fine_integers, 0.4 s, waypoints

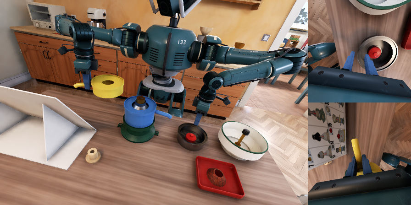R 362 -301 182, 1 -2 -100, -95 -30 0, 16. L 310 208 77, -1 0 -100, 97 -26 -1, 30. Base. Camera 852 40 481, -84 -8 -54, -17 98 13
36178,-30090,18187,25214,-18564,221,1595,30991,20791,7707,-24863,-19156,73,3004,0,0,0

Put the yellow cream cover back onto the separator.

37286,-18569,22305,23065,-21294,110,23,30981,20787,7726,-24864,-19165,74,3004,-6,4,-1
